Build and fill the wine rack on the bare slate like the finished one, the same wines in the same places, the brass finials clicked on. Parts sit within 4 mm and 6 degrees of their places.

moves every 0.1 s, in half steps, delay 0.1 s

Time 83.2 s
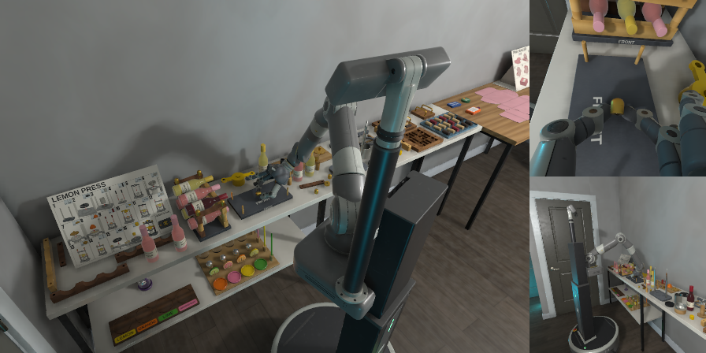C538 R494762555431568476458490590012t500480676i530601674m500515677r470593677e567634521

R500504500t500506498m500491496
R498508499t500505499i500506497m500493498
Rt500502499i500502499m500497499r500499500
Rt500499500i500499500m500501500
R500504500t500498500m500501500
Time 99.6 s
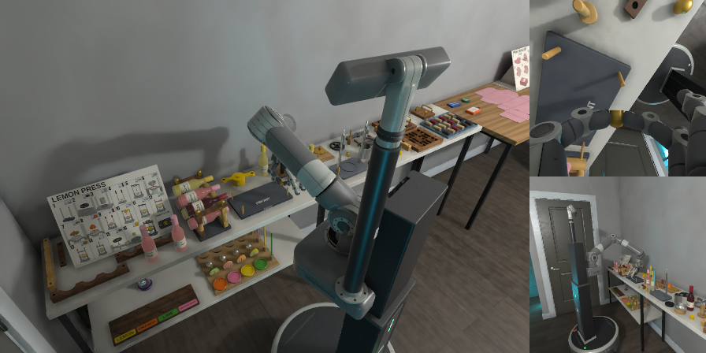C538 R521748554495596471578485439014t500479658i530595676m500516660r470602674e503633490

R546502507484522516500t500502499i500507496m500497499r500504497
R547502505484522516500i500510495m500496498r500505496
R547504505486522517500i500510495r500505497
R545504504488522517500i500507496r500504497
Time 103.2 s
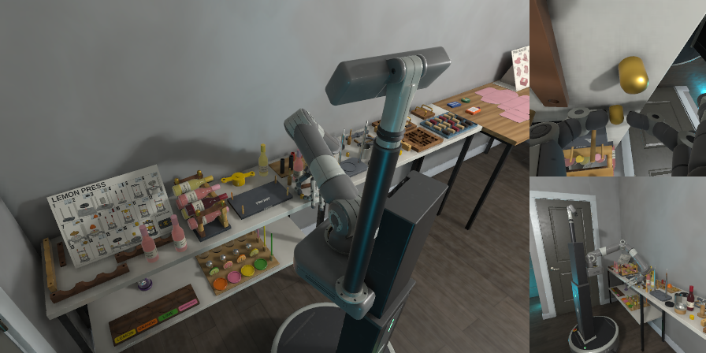C538 R544770557452578460552488416025t500475658i530618662m500523660r470619662e534653523

Rr500504496
Rt500497500i500502498m500503500
hold
Ri500503497m500502500
hold
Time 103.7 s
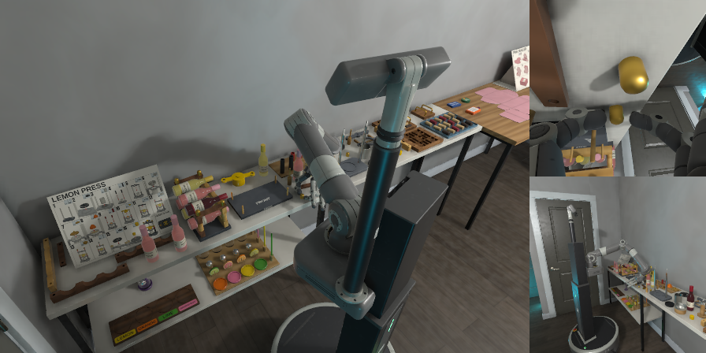C538 R544770557452578460552488416031t500472658i530622659m500526660r470620661e534653523

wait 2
R500478500
R502456501501498498500
R503444503504490493500
R503446505508480490500e473464472
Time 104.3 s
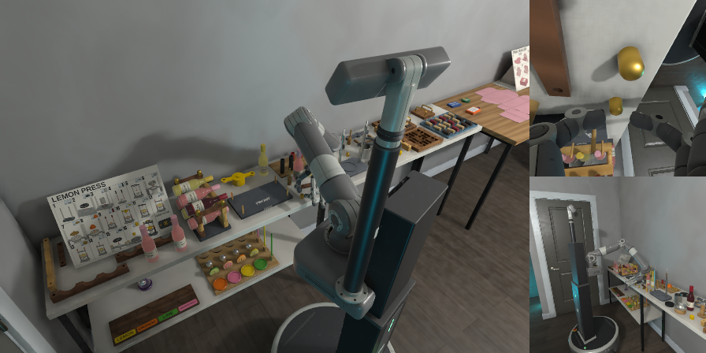C538 R545764557454579460553488416031t500472658i530622659m500527660r470620661e533647520

R502452507511472487500
R504460506513470485500
R504460506513470485500
R506460506513470487500
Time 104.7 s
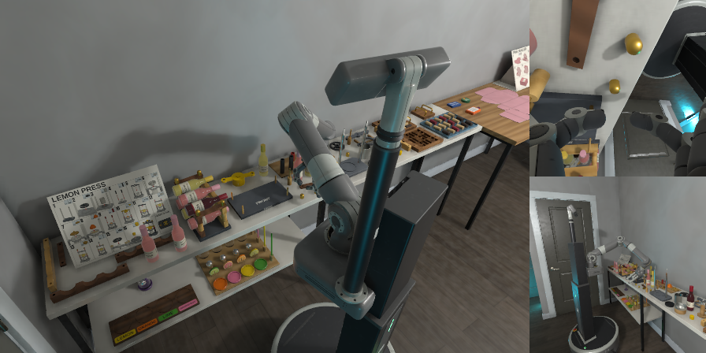C538 R546755558468586459566489426031t500472658i530622659m500527660r470620661e527641515

R504462506514470488500
R504464506516470488500
R504462506516470490500
R504462506516472490500
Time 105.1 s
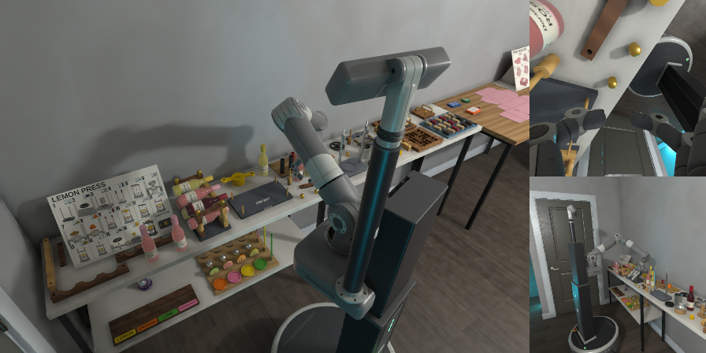C538 R547746560488593465582490444031t500472658i530622659m500527660r470620661e521631505

R507462504518472491500
R505462504518470491500
R505462504517470493500
R507464504518470495500
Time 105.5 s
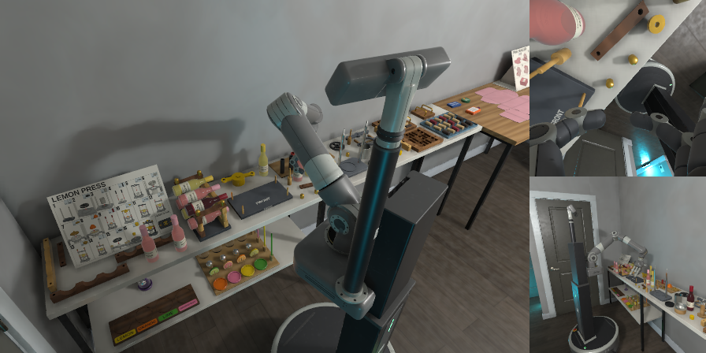C538 R549738561499597475591491460031t500472658i530622659m500527660r470620661e518625497

R507464504520470496500
R508464502518472495500
R506466502516476497500
R505472504515478501500
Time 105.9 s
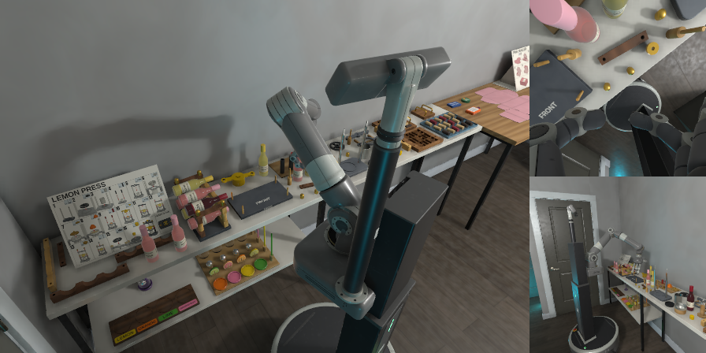C538 R551730562506599490598492481031t500472658i530622659m500527660r470620661e518615487

R505482504511484499500
R504488501506490500500
hold
hold
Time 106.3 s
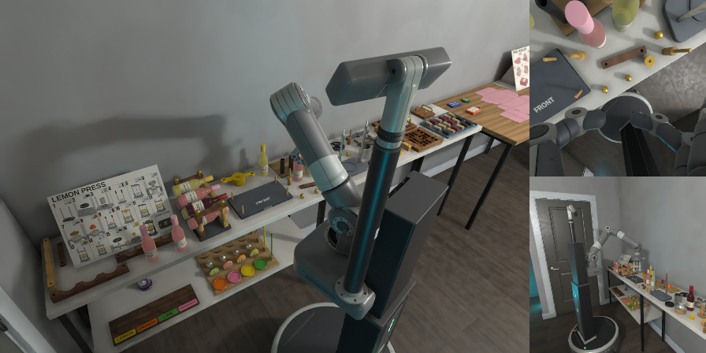C538 R552726563507600499600493493031t500472658i530622659m500527660r470620661e521610481

hold
hold
Rt500497503i500502498m500502502r500503497
Rt500484514i500494505m500516513r500496504
Rt500462521i500486510m500539520r500485510
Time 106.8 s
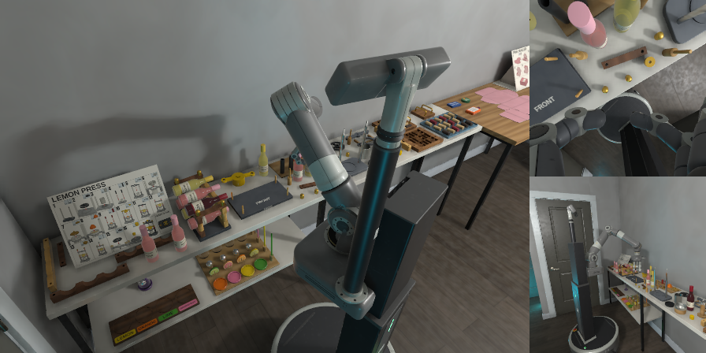C538 R552725563507600499600493493035t500470660i530622660m500528662r470619662e521609481

Rt500450516i500479514m500548515r500477514
Rt500453505i500477512m500540505r500479511
Rt500471498m500522499r500485507
Rt500485496m500514497
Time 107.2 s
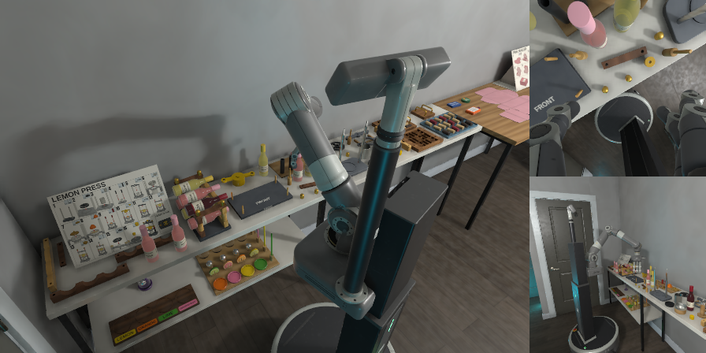C538 R552725563507600499600493493131t500422680i530597677m500577681r470598675e521609481

Rm500508498
hold
R501496503500494500500t500507499i500492500m500491500r500491500
R504490506500488500500t500512500i500488500m500488500r500488500
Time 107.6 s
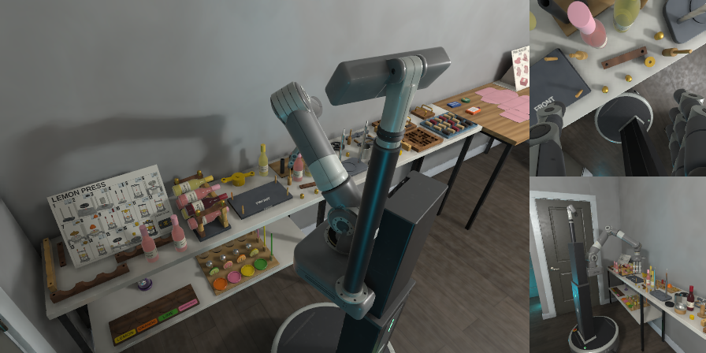C538 R552725563507600499600493493152t500408676i530591678m500590678r470591678e521609481

R507484511500480500500t500511500i500489500m500489500r500489500
R510480514500472500500t500509499i500490499m500490499r500489499
R514478515500468500500t500507500i500489500m500489500r500489500
R513478517500468500500t500506500i500489500m500489500r500489500
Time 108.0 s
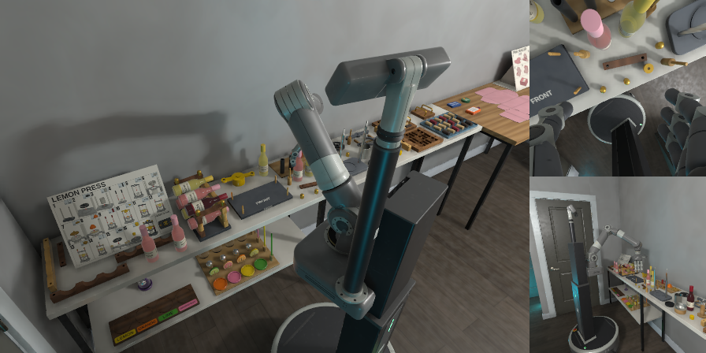C538 R554722566507600500599493511128t500422676i530574678m500573678r470573678e525607481

R512478516502466501500t500506500i500489500m500488500r500488500
R512478516500466500500t500507500i500489500m500489500r500489500
R512478516500466500500t500508500i500489500m500489500r500489500
R512478516500466500500t500509499i500488500m500488500r500488500
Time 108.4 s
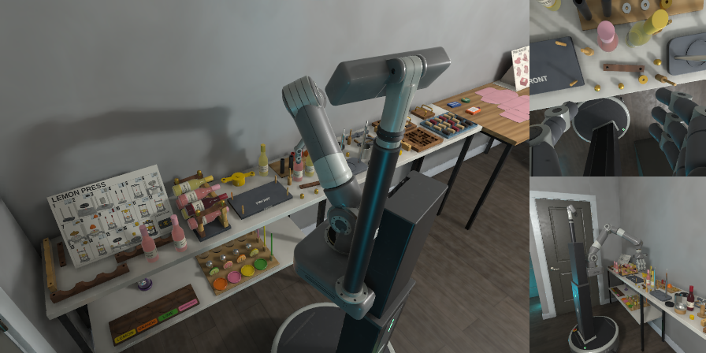C538 R556717569506600502594493534109t500428676i530562678m500561678r470561678e529605481

R513478517500468500500t500510500i500488500m500488500r500488500
R513476517500468500500t500510500i500488500m500488500r500488500
R512478516500468500500t500511500i500488500m500488500r500488500
R510482514500472500500t500511500i500488500m500488500r500488500
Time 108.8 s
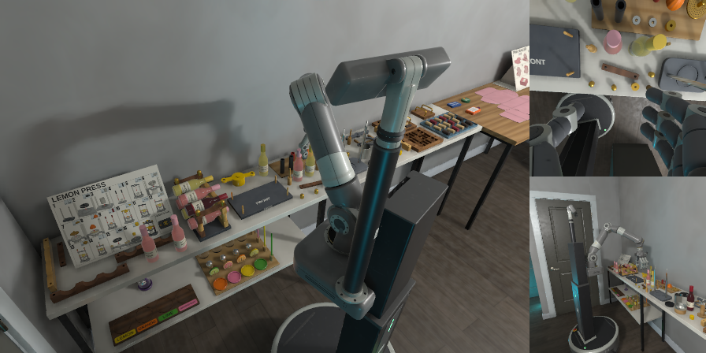C538 R559712573506600504582493557084t500439676i530547678m500546678r470547678e535603482

R507486511500480500500t500510500i500488500m500488500r500488500
R504492506500486500500t500511500i500488500m500488500r500488500
R503496503502492501500t500512500i500494500m500495500r500494500
R501498503t500512500i500494500m500495500r500495500
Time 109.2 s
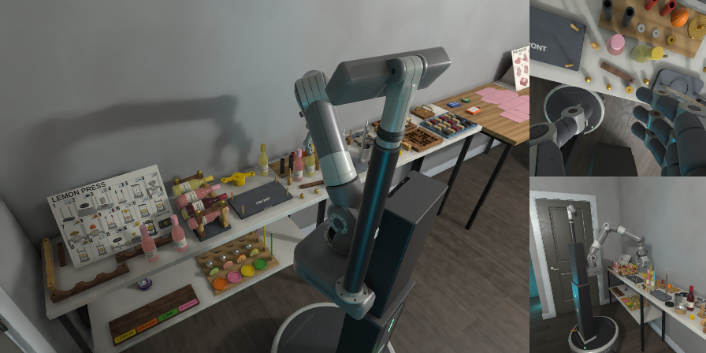C538 R560709575505600504571493570058t500451676i530533678m500532678r470532678e538602483

R500500500500500500500t500512500
Rt500513500
R500500500t500505498i500497499m500497499r500497499
Rt500503500i500499500m500500499r500499500
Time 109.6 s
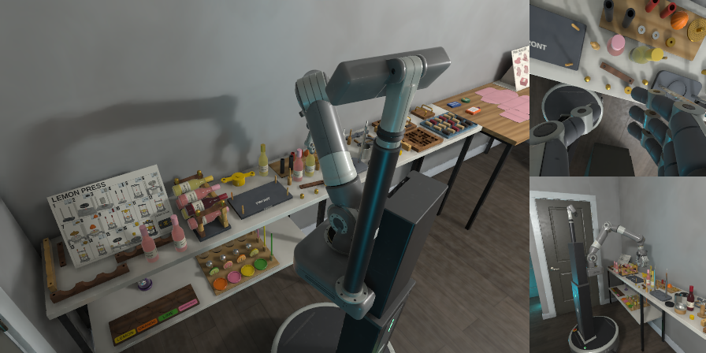C538 R560709575505600505570493571037t500466676i530527678m500527678r470527678e538602483

Rt500505499i500498500m500498500r500498500 B501500503
Rt500513497i500495499m500495499r500495499 B503500510
Rt500501500i500501500m500500501r500501500 B505500519
Rt500499501m500502500 B506500527
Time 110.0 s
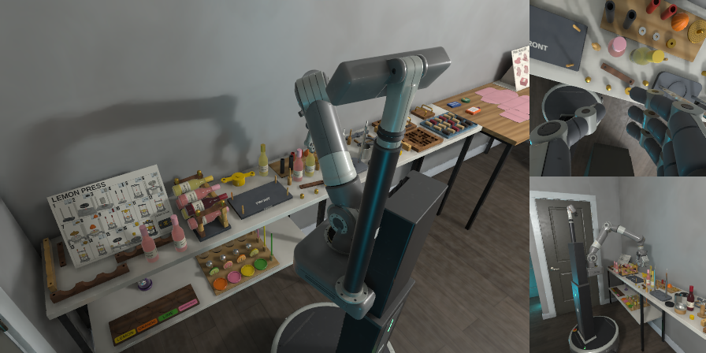C538 R559709575504600505570493572029t500472675i530525678m500525678r470525678e537602483

R498500499 B508500534
R498500499m500502500 B510500541
B512501547
B513501554
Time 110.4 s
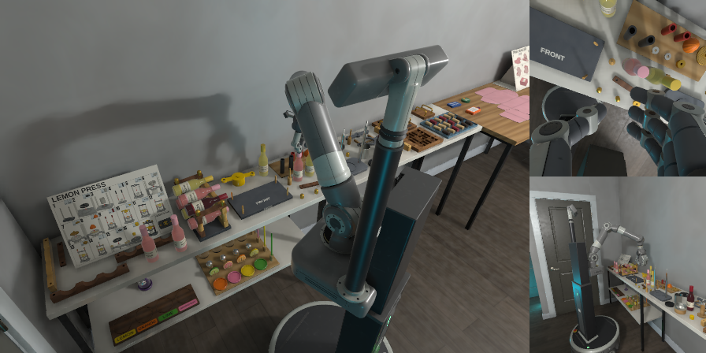C538 R537709575504600506561493579032t500471676i530527678m500526678r470527678e526602480

R498500499 B515501559
B516501564
B517501569
R498498499500498500500 B518501573
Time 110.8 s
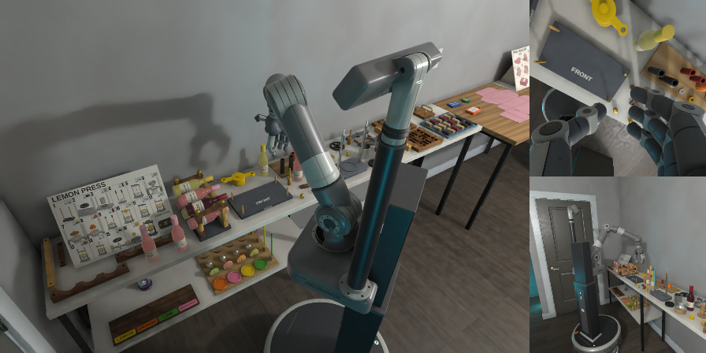C538 R505709569503600506545493589032t500471676i530527678m500527678r470527678e511602473

B519501576
B520502578
B520502580
B520502580
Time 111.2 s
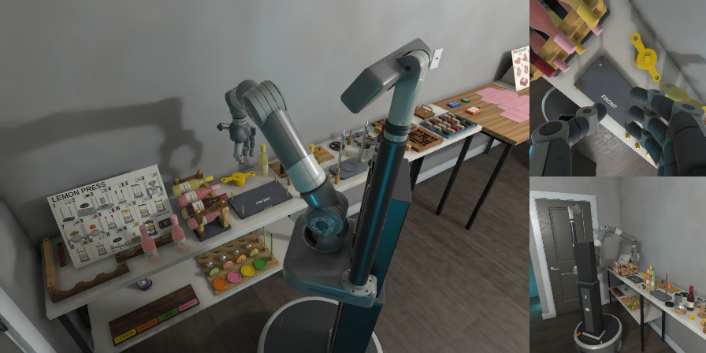C538 R471709555501600506524493597032t500471676i530527678m500527678r470527678e499602464

B520502581
B520502581
B520502579
B520502577
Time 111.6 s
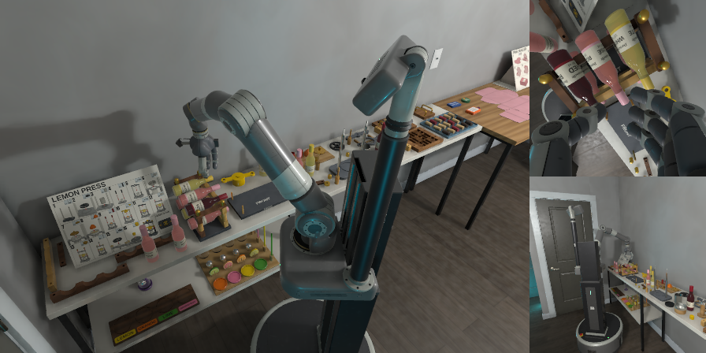C538 R431709526500600507496493600032t500471676i530527678m500527678r470527678e482602444

B519502574
B517502570
R502500501 B516501566
B515501561
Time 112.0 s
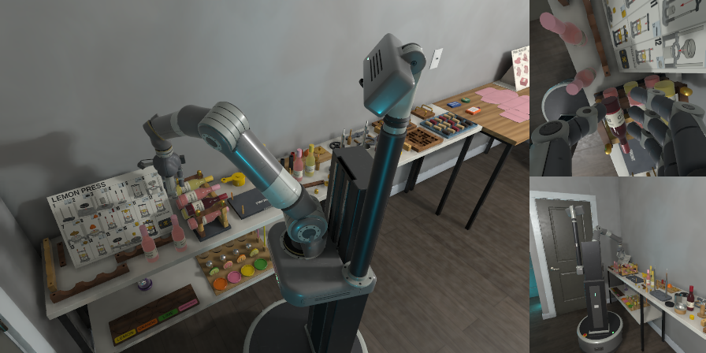C538 R408709499498600507476493597032t500471676i530527678m500527678r470527678e475602431

B514501557
B513501552
B511501545
B509501538
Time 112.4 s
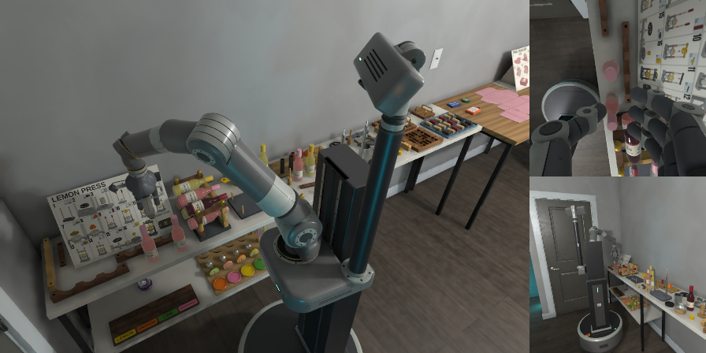C538 R393709471497600506459493591032t500471676i530527678m500527678r470527678e471602417

R501500503 B508501531
R501500503 B506501524
B504501516
R501500504500502500500 B501501508
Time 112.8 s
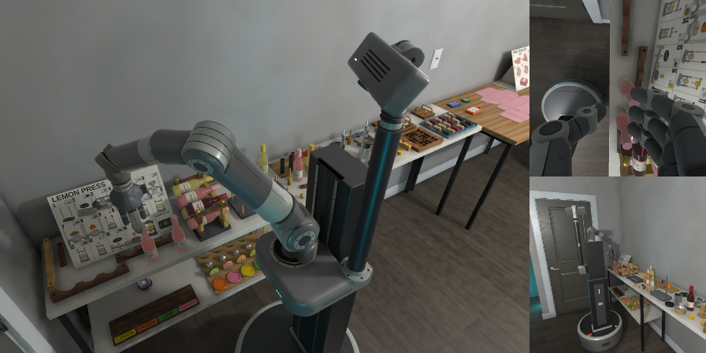C538 R387709455497600506451493587032t500471676i530527678m500527678r470527678e470602409

R501498503 B504501503
B516501501
B531501499
B544500494
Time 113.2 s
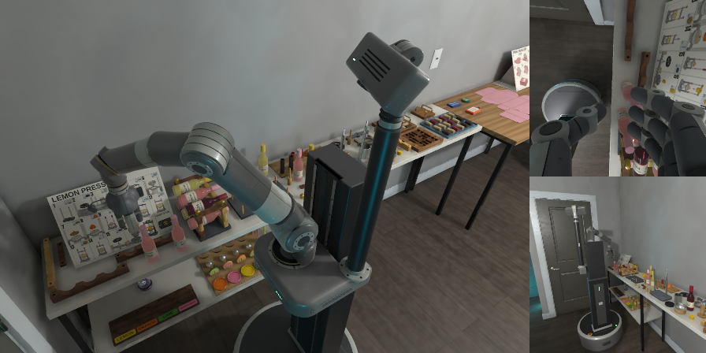C538 R384709451496600506449493586032t500471676i530527678m500527678r470527678e468602406

B552500493
B556500495
B554500496
B547500495
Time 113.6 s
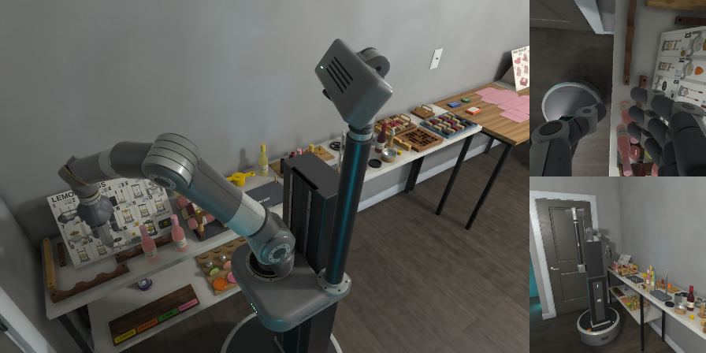C538 R365709440496600506449493586032t500471676i530527678m500527678r470527678e449602395

B536499495
B523499496
hold
hold
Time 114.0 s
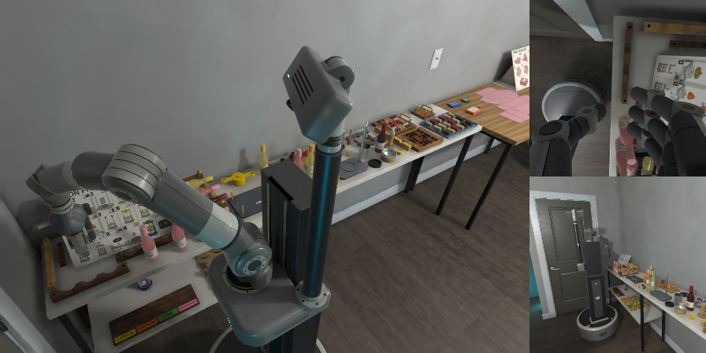C538 R350709432497600506450493586032t500471676i530527678m500527678r470527678e434602387

hold
R500500500
hold
hold
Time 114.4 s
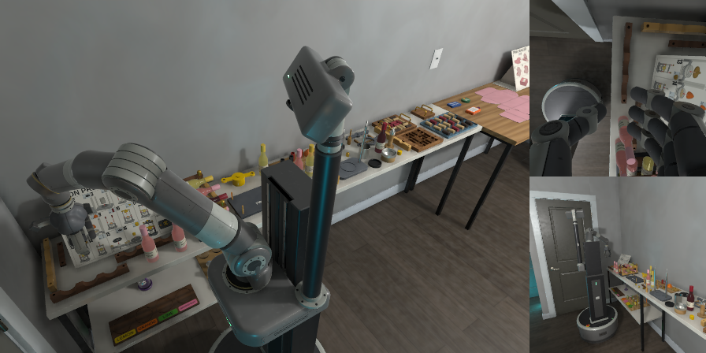C538 R351709433497600506450493587032t500471676i530527678m500527678r470527678e434602387

hold
hold
R498478499 B500500500
R492466499
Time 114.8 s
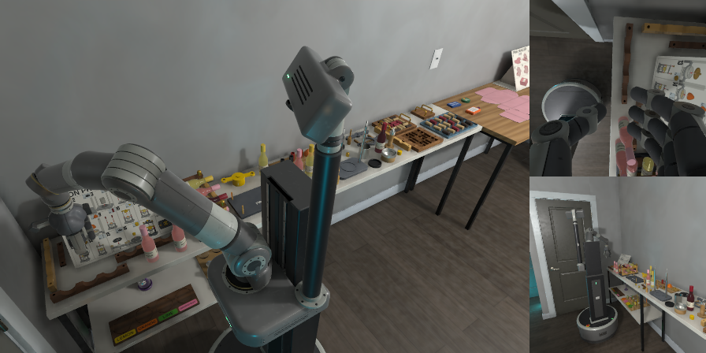C538 R351709432497600506450493586032t500471676i530527678m500527678r470527678e434602387

R479510500
R465568499
R454594498
R458594499
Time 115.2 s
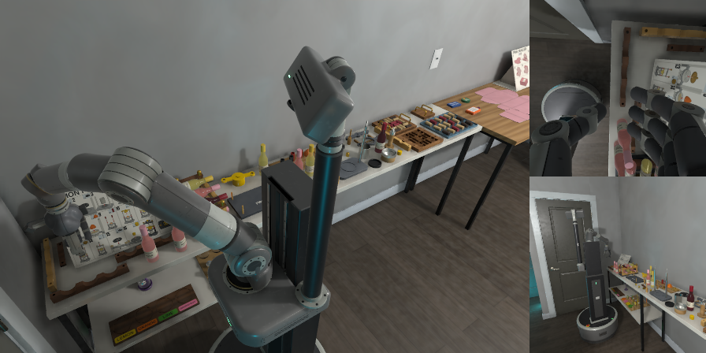C538 R346712432497600506450493586032t500471676i530527678m500527678r470527678e429605386

R460592500
R458594499
R458594499
R459592497
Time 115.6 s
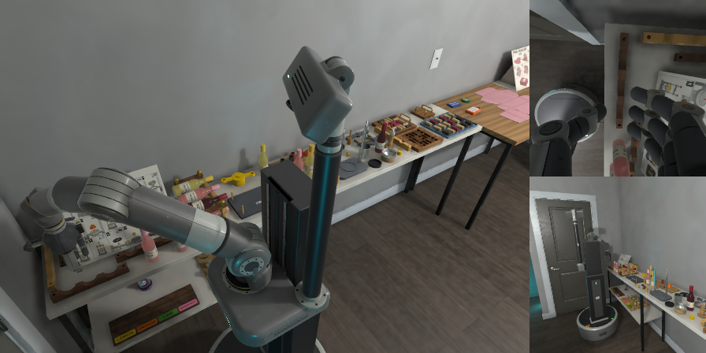C538 R335735432498600506450494586032t500471676i530527678m500527678r470527678e412621387

R465582499
R471572499
R484554499
R494536500501498503500
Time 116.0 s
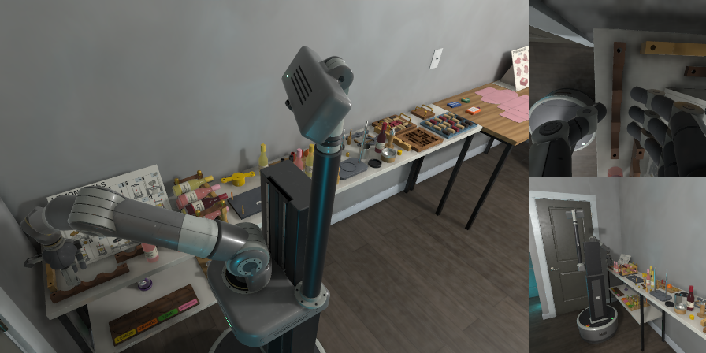C538 R329751432497600506450494586032t500471676i530527678m500527678r470527678e405631388

R498516499
hold
hold
hold
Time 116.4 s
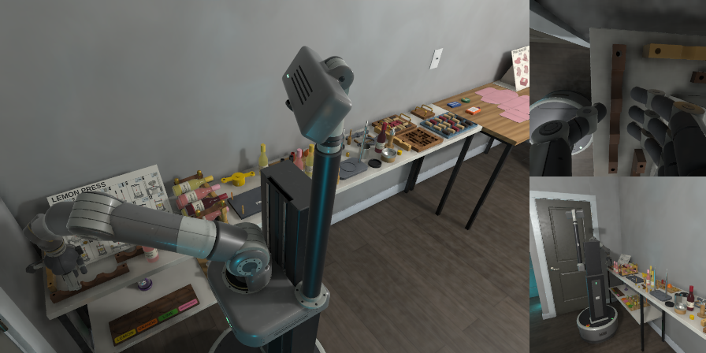C538 R328756432496600506449493586032t500471676i530527678m500527678r470527678e404634388

R502514501
R502532501
R502540501498500499500
R500538500
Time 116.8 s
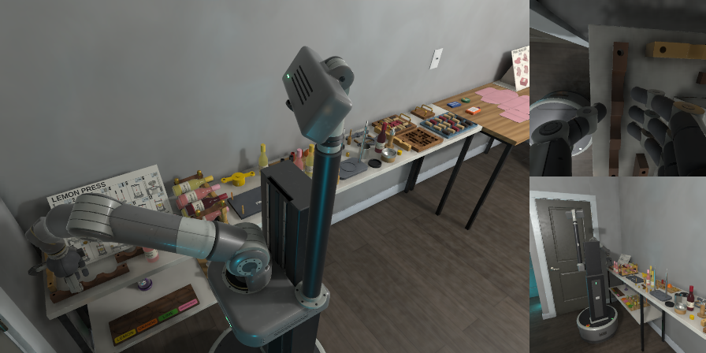C538 R328761432497600506449493586032t500471676i530527678m500527678r470527678e403635388

R502530501
R500520500
R500510500
hold
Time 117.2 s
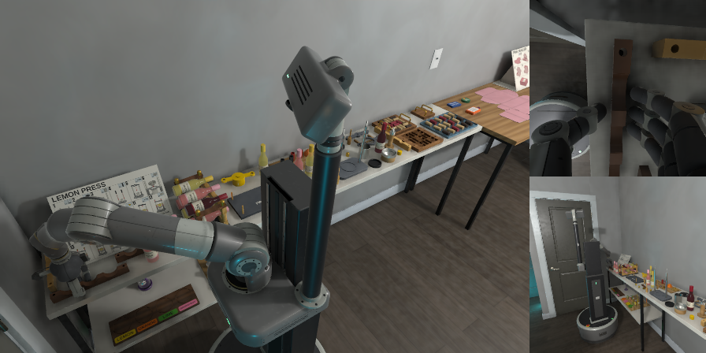C538 R328767432497600505449494586032t500471676i530527678m500527678r470527678e400639390

hold
Rt500509500i500492500m500492500r500492500
Rt500503499i500498500m500499500r500499500
Rt500514495i500493498m500493498r500493498
Rt500525490i500487496m500487496r500487496
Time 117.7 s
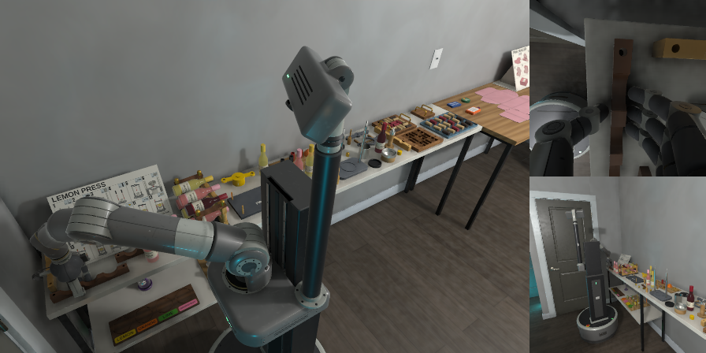C538 R328767432497600505449494586024t500475676i530523678m500523678r470523678e400639390

Rt500531485i500482494m500482494r500482494
Rt500526487
R500486500t500526487i500483494m500484494r500484494
R500462500
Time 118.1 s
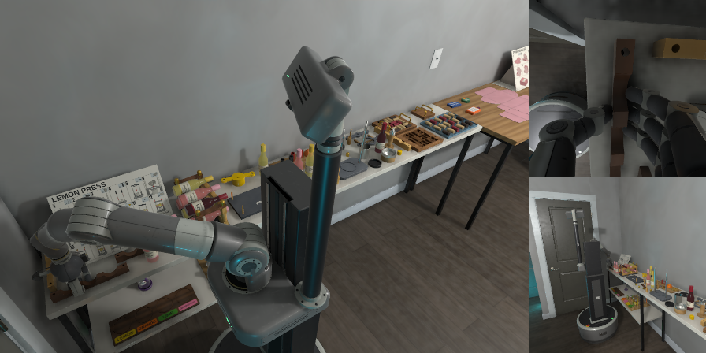C538 R328766432497600505449494586014t500483673i530519677m500520677r470520677e401639389

R500436500
R500420500
R500414500
R500412500
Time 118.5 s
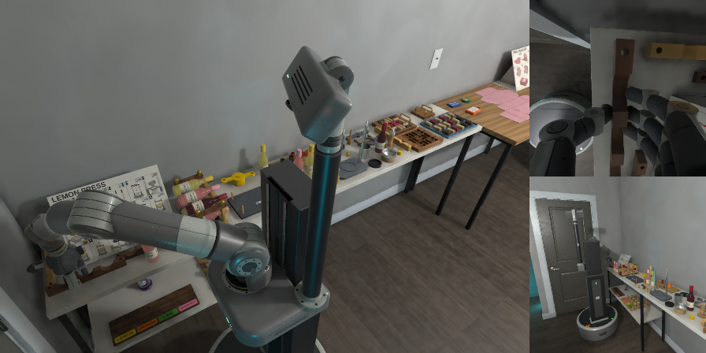C538 R328752432496600505449493586014t500483673i530519677m500520677r470520677e406630389

R500412500e526466490
R500414500
R500414500
R501412503
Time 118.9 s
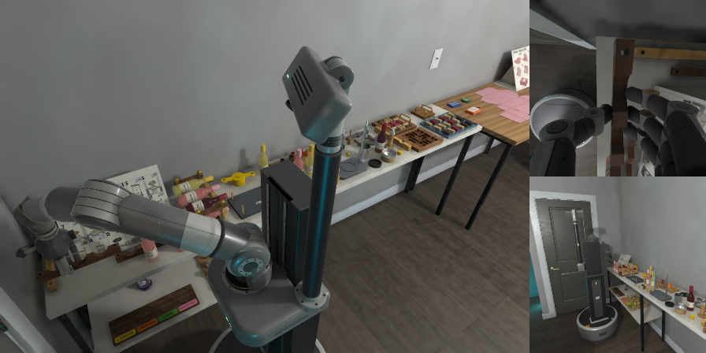C538 R328735432496600505449493586014t500483673i530519677m500520677r470520677e411624387

R510414509
R523418520
R541432536
R560456553
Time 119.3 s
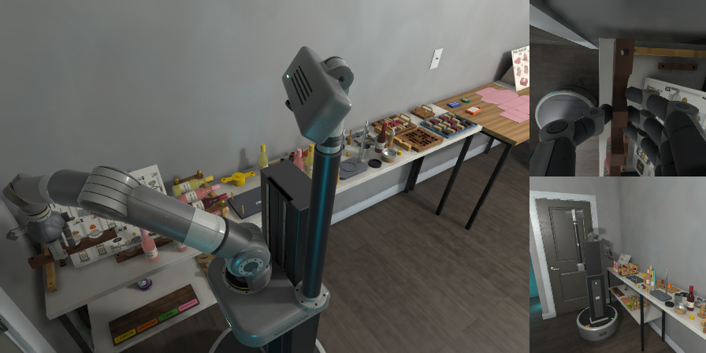C538 R332714435496600506449493586014t500483673i530519677m500520677r470520677e420613390

R571482565
R576498571
R578506572
R578508570
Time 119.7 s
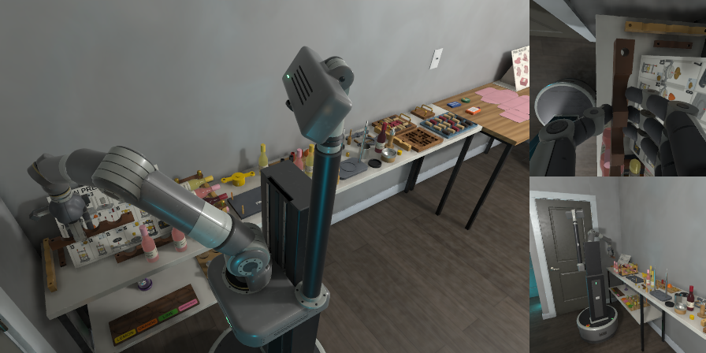C538 R348711450496600505449493586014t500483673i530519677m500520677r470520677e428605396

R580508570
R578506572
R578506572
R578508572
